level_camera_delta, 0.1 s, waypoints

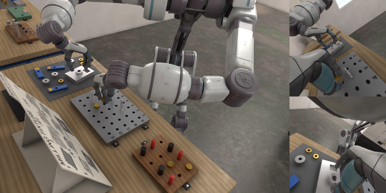R -267 687 1005, 1 100 1, 84 -2 54, 48, tips 21 24 153, 34 92 155, 9 92 154. L -103 691 783, -3 100 5, 64 6 -77, 14, tips 21 -42 153, 34 -76 154, 9 -77 154. Camera 755, 7 64 76, 99 -12 0

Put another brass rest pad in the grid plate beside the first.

R500499501500501500501t500500500i500500500m500499500 L500503500500500500486t501490497i499505498m500505498
